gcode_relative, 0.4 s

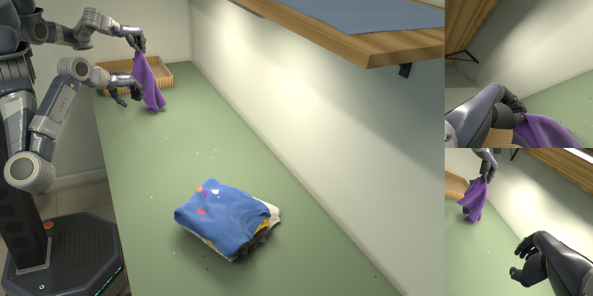R 383 -151 1032, 26 16 -95, 81 50 31, 26, tips 15 26 124, 21 67 126, 4 68 125, -12 68 121, -28 70 109. L 479 236 1066, 34 14 -93, -86 -34 -37, 0, tips 15 -40 125, 23 -50 126, 4 -49 126, -13 -47 122, -27 -49 109. Base. Camera 339 -1261 1563, 27 79 -56, 95 -31 1

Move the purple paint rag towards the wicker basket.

T1 G91 G1 X0.0 Y0.0 Z0.0 A0.0 B0.0 C0.0 S26.2
T2 G91 G1 X22.2 Y-13.7 Z-33.0 A-1.1 B2.5 C0.0 S0.0
